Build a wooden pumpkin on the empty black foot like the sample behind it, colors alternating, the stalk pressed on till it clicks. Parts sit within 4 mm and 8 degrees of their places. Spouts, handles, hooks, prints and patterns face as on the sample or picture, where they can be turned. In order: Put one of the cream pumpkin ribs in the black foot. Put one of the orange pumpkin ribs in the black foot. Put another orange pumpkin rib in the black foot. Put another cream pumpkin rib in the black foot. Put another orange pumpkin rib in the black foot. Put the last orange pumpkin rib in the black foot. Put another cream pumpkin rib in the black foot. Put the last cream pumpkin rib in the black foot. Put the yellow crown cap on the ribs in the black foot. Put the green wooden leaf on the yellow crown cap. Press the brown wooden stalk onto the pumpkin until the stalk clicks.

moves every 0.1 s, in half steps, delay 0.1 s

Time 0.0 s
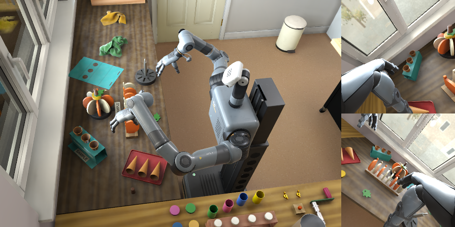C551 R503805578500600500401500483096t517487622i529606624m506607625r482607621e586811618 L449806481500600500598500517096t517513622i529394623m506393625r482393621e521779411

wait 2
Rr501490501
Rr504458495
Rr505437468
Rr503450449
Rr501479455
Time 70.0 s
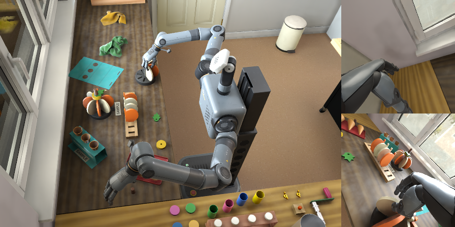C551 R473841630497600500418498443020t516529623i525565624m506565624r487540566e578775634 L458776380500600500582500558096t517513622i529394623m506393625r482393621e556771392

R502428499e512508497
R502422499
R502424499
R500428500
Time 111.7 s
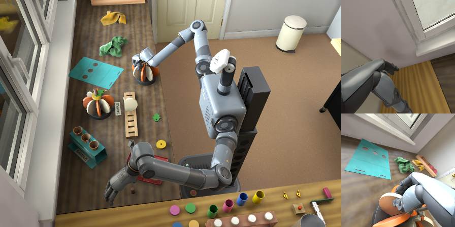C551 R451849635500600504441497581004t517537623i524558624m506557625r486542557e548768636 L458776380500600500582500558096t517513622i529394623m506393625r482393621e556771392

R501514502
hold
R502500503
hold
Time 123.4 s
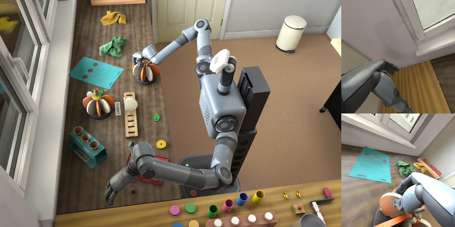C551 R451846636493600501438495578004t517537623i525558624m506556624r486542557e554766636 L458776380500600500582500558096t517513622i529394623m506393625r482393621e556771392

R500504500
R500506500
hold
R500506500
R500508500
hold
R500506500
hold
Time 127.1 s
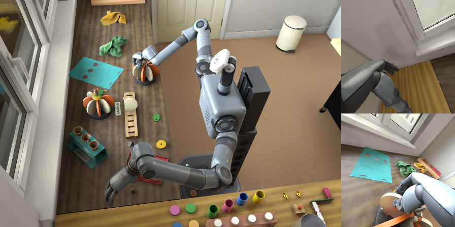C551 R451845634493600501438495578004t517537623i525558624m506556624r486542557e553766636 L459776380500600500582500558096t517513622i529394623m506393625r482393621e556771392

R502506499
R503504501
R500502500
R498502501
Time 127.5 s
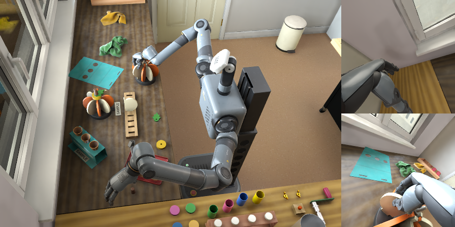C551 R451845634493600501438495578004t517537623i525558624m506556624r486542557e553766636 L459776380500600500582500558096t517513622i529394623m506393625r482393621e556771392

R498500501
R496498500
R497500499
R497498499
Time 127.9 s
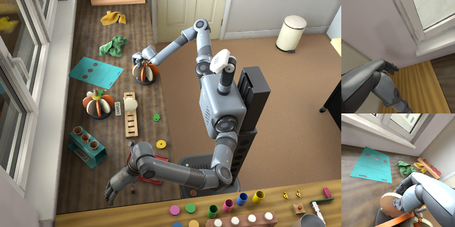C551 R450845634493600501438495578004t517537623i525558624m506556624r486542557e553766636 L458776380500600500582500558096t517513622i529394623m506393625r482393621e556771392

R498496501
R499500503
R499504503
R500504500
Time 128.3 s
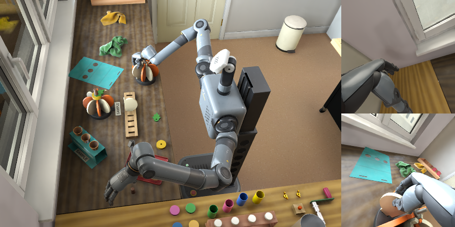C551 R450845634493600501438495578004t517537623i525558624m506556624r486542557e552766636 L459776380500600500582500558096t517513622i529394623m506393625r482393621e556771392

R500506500
hold
R503506501
R501504502
R500502504
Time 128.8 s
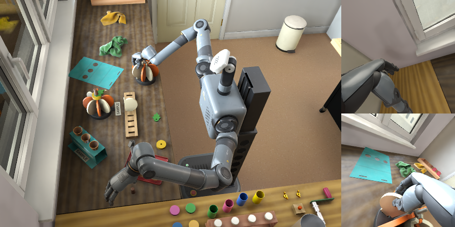C551 R450845634493600501438495578004t517537623i525558624m506556624r486542557e552766636 L459776379500600500582500558096t517513622i529394623m506393625r482393621e556771392

hold
R498500504
R498498504
hold
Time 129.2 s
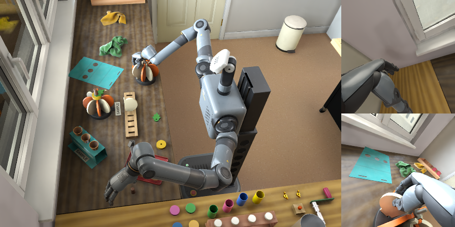C551 R450845635493600501438495578004t517537623i525558624m506556624r486542557e552766636 L459776380500600500582500558096t517513622i529394623m506393625r482393621e556771392

R501496502
R504496502
R503500501
R500504500
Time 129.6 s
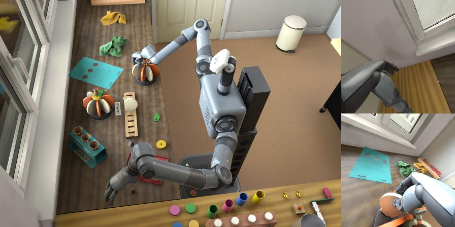C551 R450845635493600501438495578004t517537623i525558624m506556624r486542557e553766636 L458776380500600500582500558096t517513622i529394623m506393625r482393621e556771392

R498506501
hold
R503506501
hold
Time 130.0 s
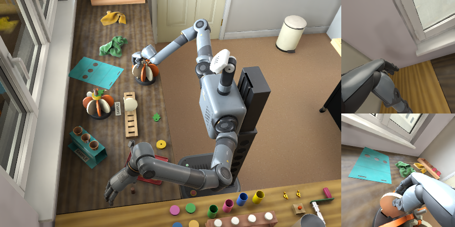C551 R450845635493600501438495578004t517537623i525558624m506556624r486542557e553766636 L459776379500600500582500558096t517513622i529394623m506393625r482393621e556771392

R502504503
R503502505
R503502505
R504500502
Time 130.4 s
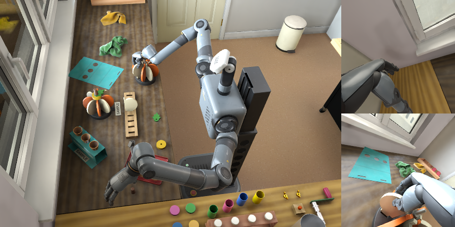C551 R451845636493600501438495578004t517537623i525558624m506556624r486542557e553766636 L459776379500600500582500558096t517513622i529394623m506393625r482393621e556771392

hold
hold
R503498501i499482492m500483490
R500500500
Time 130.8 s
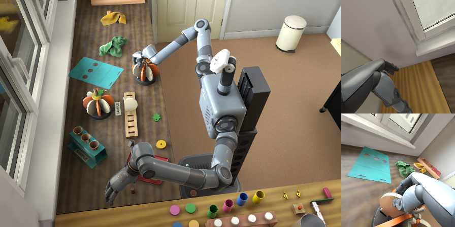C551 R451845636493600501438495578004t517537623i525558624m506556624r486542557e554766635 L458776380500600500582500558096t517513622i529394623m506393625r482393621e556771392

R499502498
R499504498
R500504500
R501504502
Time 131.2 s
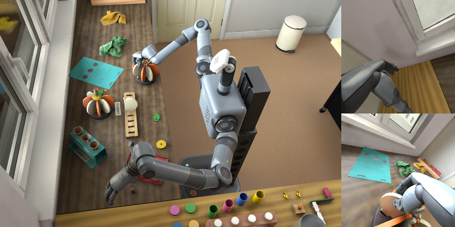C551 R451845636493600501438495578004t517537623i525558624m506556624r486542557e553766635 L459776379500600500582500558096t517513622i529394623m506393625r482393621e556771392

hold
R504502502
hold
R503502501
R504500500
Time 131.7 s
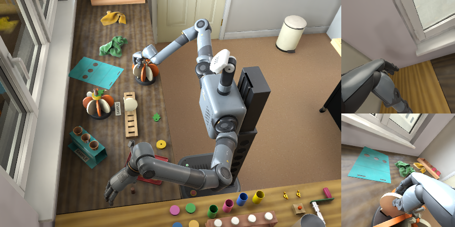C551 R451845636493600501438495578004t517537623i525558624m506556624r486542557e554766635 L459776379500600500582500558096t517513622i529394623m506393625r482393621e556771392

R504500500
hold
R503496498
hold
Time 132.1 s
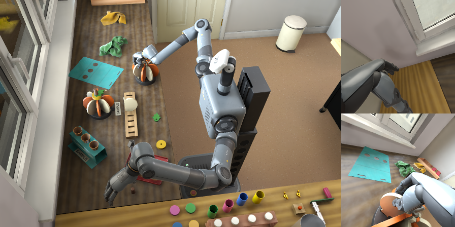C551 R452845635493600501438495578004t517537623i525558624m506556624r486542557e554765635 L458776379500600500582500558096t517513622i529394623m506393625r482393621e556771392

R503500501
R499504503
R499506503
R500504500
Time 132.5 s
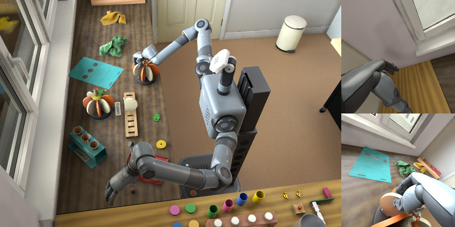C551 R452846635493600501438495578004t517537623i525558624m506556624r486542557e554766635 L458776380500600500582500558096t517513622i529394623m506393625r482393621e556771392

R500504500
R500504500
R500504500
R501506502501500497500
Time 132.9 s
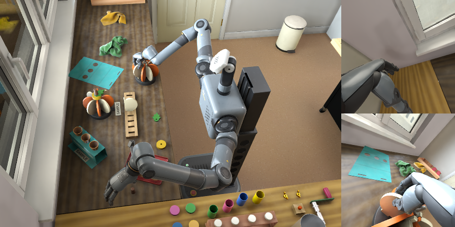C551 R452847635493600501438495578004t517537623i525558624m506556624r486542557e553766636 L458776380500600500582500558096t517513622i529394623m506393625r482393621e556771392

R500506500
R500504500500500500500
R500504500
R500504500
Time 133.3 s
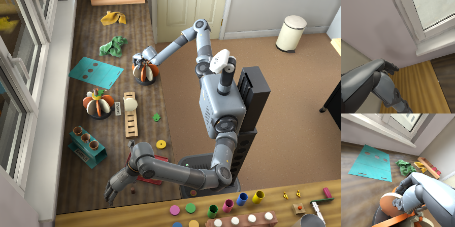C551 R452848635494600501438496578004t517537623i525558624m506556624r486542557e552766636 L458776380500600500582500558096t517513622i529394623m506393625r482393621e556771392

R500506500
R500506500
R501504502
R501504502
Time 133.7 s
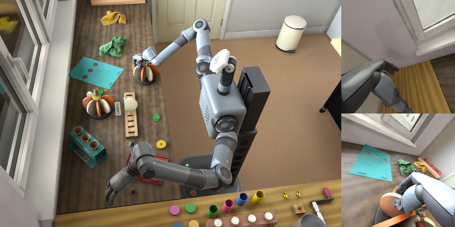C551 R451849635494600501438496578004t517537623i525558624m506556624r486542557e552766636 L458776380500600500582500558096t517513622i529394623m506393625r482393621e556771392

R500504500
R500506500
hold
R501508502499500498500
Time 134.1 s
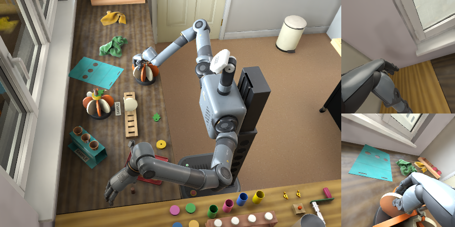C551 R451849635494600501438495578004t517537623i525558624m506556624r486542557e552766636 L459776379500600500582500558096t517513622i529394623m506393625r482393621e556771392

R501508502
hold
R501506502501500497500
hold
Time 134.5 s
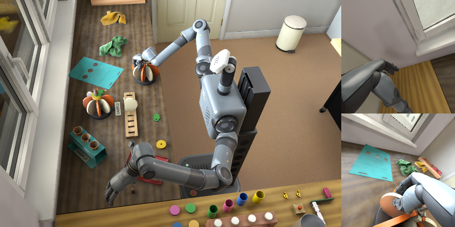C551 R451850635494600501438496578004t517537623i525558624m506556624r486542557e551767636 L459776379500600500582500558096t517513622i529394623m506393625r482393621e556771392

hold
R500500500
hold
hold
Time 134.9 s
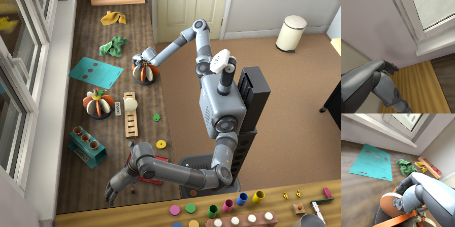C551 R451849635495600501438496578004t517537623i525558624m506556624r486542557e551767636 L459776379500600500582500558096t517513622i529394623m506393625r482393621e556771392

hold
hold
Rt502522492i499489496m500490495
Rt500504499i500498499m500498499
R501500502t500499500i500501500m500501500
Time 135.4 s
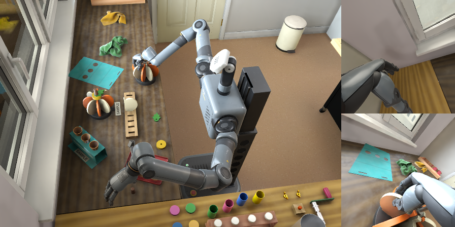C551 R451849635495600501438496578005t517536623i525558624m506556624r486542557e551767636 L458776380500600500582500558096t517513622i529394623m506393625r482393621e556771392

Rt500499500i500502500m500501500
Rt500499500i500502500m500501500
Rt500498500i500502500m500502500
Rt500494500i501505500m500507500r500499503
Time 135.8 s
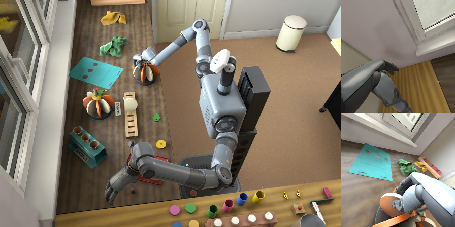C551 R451849635495600501438496578009t517534624i525561624m506559625r486542557e551766636 L458776380500600500582500558096t517513622i529394623m506393625r482393621e556771392

Rr500499505
R500498500i500502500r500499505
R500490500r500499506
R499478498r500499505
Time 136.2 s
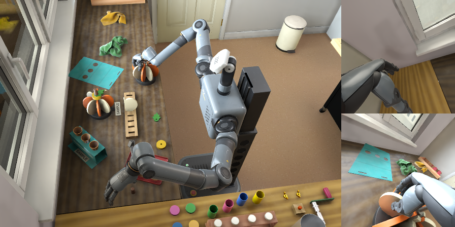C551 R451849636495600501438496578020t517528624i525565624m506565625r487541562e552766636 L458776380500600500582500558096t517513622i529394623m506393625r482393621e556771392

R501454497500504500500
R501432494500508500500i500501500
R500420474500512500500r500500501
R497420450501516497500
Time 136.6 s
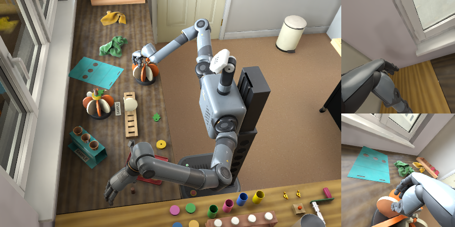C551 R451838634495600501441496581020t517528624i525565624m506565625r487540566e554765635 L458776380500600500582500558096t517513622i529394623m506393625r482393621e556771392

R496428425500518496500
R496438406498520497500
R495450397499522498500
R495460393500520496500
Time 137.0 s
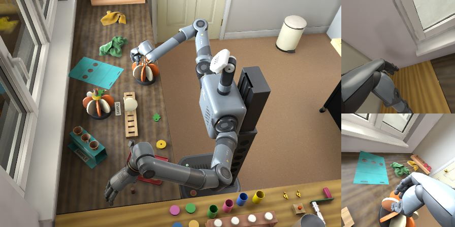C551 R450822617496600501454497589021t517528624i525566624m506565625r487540567e544766635 L458776380500600500582500558096t517513622i529394623m506393625r482393621e556771392

R494470388500520496500
R494476384498520497500m500501500
R494484384498520497500e400502456
R495494386498520497500e401502446
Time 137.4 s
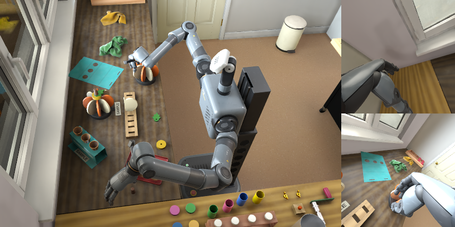C551 R449816592498600501468499595021t517528624i525566624m506566625r487540567e523768628 L458776380500600500582500558096t517513622i529394623m506393625r482393621e556771392

R496508387499520498500e405504439
R496526394498520497500t500499500i500501500e418494433
R495548416498514497500e440482438
R496568444499510498500e462482453
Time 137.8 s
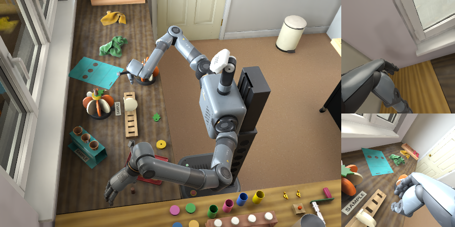C551 R447819568499600500482499598022t517528624i525566624m506566625r487540567e505767615 L458776379500600500582500558096t517513622i529394623m506393625r482393621e557771391

R499584472e476500473
R500588493
R501568502
R501542502
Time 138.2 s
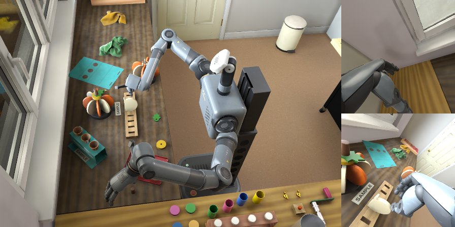C551 R447837563500600501485499599023t517527624i525567624m506566625r487540567e501770610 L459776379500600500582500558096t517513622i529394623m506393625r482393621e556771392

R502520499
hold
hold
hold
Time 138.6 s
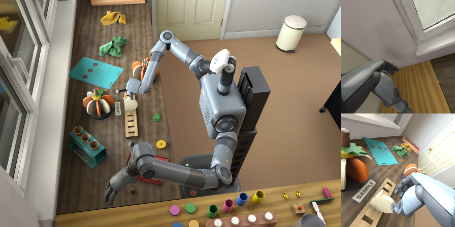C551 R447841563500600500485500599023t517527624i525567624m506566625r487540567e500771610 L458776379500600500582500558096t517513622i529394623m506393625r482393621e556771392

R499502498500502500500
R500510493503502501500
R500522493
R500532496t500503500i500498500m500497500
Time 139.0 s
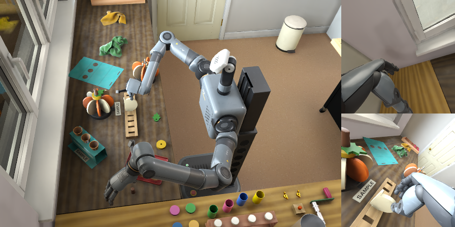C551 R447842562499600501486498599023t517527624i525567624m506566625r487540567e499772609 L458776380500600500582500558096t517513622i529394623m506393625r482393621e556771392

R499532498500502500500t500505500i500496500m500495500
R501524502t500505500i500496500m500495500
R501512502t500505500i500495500m500495500
Rt500505500i500495500m500495500
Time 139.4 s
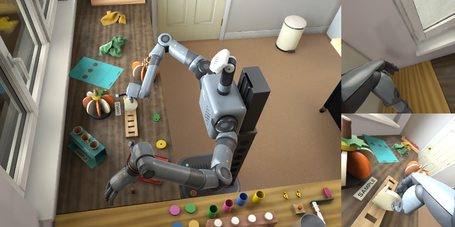C551 R447849562499600502487498599012t517533624i525562625m506561625r487540567e498774608 L458776380500600500582500558096t517513622i529394623m506393625r482393621e556771392

Rt500504500i500495500m500495500
Rt499500500i500495500m500499500
R500500500t500502499i500499500m500499499
Rt501516494i500494497m500493496r500500498
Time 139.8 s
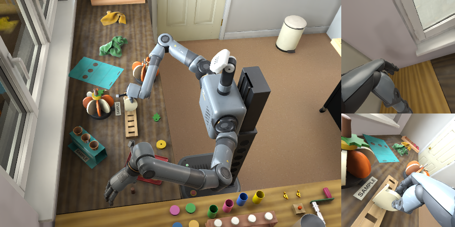C551 R447848562499600502487498599008t517533624i524558625m506558625r487540567e498774608 L459776380500600500582500558096t517513622i529394623m506393625r482393621e556771392

Rt504530488i499488495m500486493r500500497
Rt505536482i499483492m500482491r500500497
Rr500500497
R500492500i499482492r500500497
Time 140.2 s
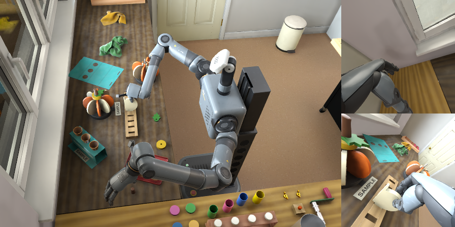C551 R447849562499600502487498599004t517537623i524558624m506557624r487540564e498774608 L458776380500600500582500558096t517513622i529394623m506393625r482393621e556771392

R500482500500498500500r500500497
R501466502500494500500r500500497
R501448506500486500500e518474514
R501436525500472500500r500501497e538468535
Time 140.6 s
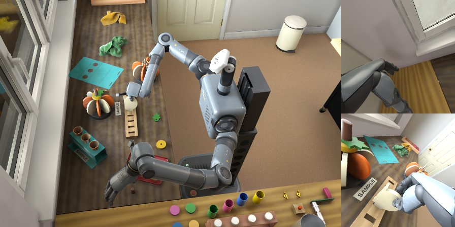C551 R447843562499600502483498599004t517537623i524558624m506557625r487540560e500771610 L458776380500600500582500558096t517513622i529394623m506393625r482393621e556771392

R502432546500458500500e562474558
R504436571499450503500e589480574
R504440589499444503500m500482490r500501499e614486582
R505444598501442502500
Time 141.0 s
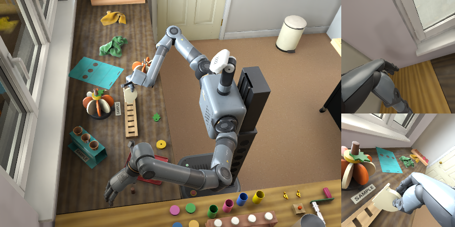C551 R447829574499600501452499588004t517537623i524558624m506557625r487541557e519766625 L458776379500600500582500558096t517513622i529394623m506393625r482393621e556771392

R503446599501442502500
R504450601501442502500
R505456603503442501500
R504462608503442501500
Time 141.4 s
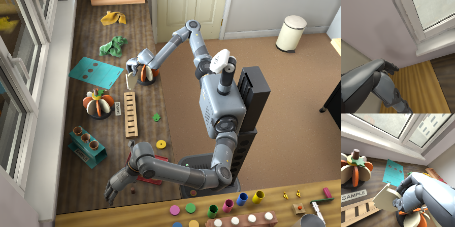C551 R449818596499600500419499558004t517537623i524558624m506557625r487542557e548767636 L458776380500600500582500558096t517513622i529394623m506393625r482393621e556771392

R504468608500442500500
R504468608500442500500e568518503
R502468609503442501500e542520502
R502474609503442501500e520514502
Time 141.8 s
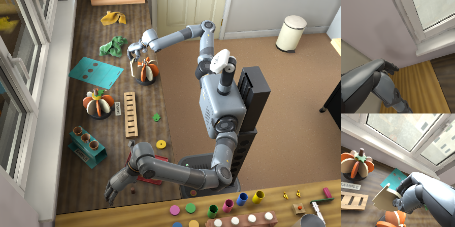C551 R450811620500600500402500518004t517537623i524558624m506557625r487542557e563771636 L459776380500600500582500558096t517513622i529394623m506393625r482393621e556771392

R503480611503442501500e499512503
R502488609501442502500
R503498607503442501500
R503510599503446501500
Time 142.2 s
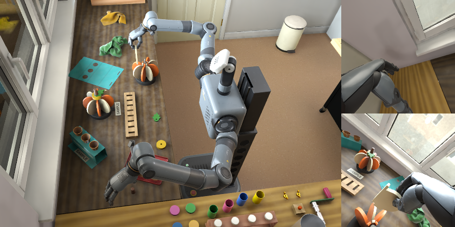C551 R451808645500600499403500474004t517537623i524558624m506557625r487542557e559772637 L459776380500600500582500558096t517513622i529394623m506393625r482393621e556771392

R503522588501452502500
R504548559503468501500
R504574528503482501500
R505594508
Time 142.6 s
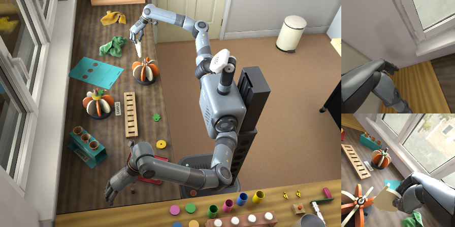C551 R452816660500600500416500446004t517537623i524558624m506557625r487542557e549769636 L458776380500600500582500558096t517513622i529394623m506393625r482393621e556771392

R507602496
R507594493
R505580492
R501554494
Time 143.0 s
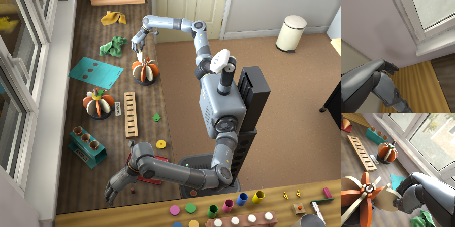C551 R453837660500600500417500445004t517537623i524558624m506557625r487542557e548770636 L459776380500600500582500558096t517513622i529394623m506393625r482393621e556771392

R501528497
R502510499
hold
hold
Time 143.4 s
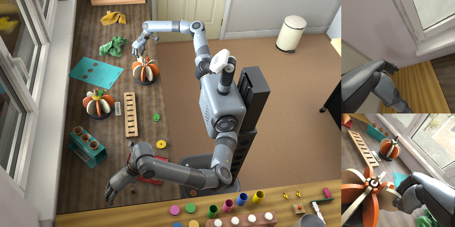C551 R453843659499600500417500445004t517537623i524558624m506557625r487542557e547770636 L458776380500600500582500558096t517513622i529394623m506393625r482393621e556771392

hold
Rt506533483r500501500
R503500498
R504502495500498500500
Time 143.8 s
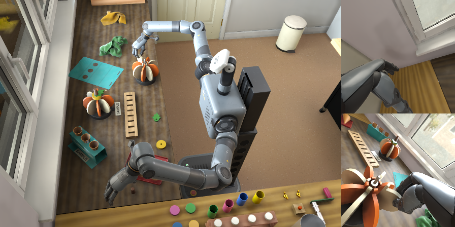C551 R454843659499600500417500445004t517537623i524558624m506557624r486543557e547770636 L458776380500600500582500558096t517513622i529394623m506393625r482393621e556771392

R506502494
R506504494498498501500
R506504494498498501500
R505504492498498501500
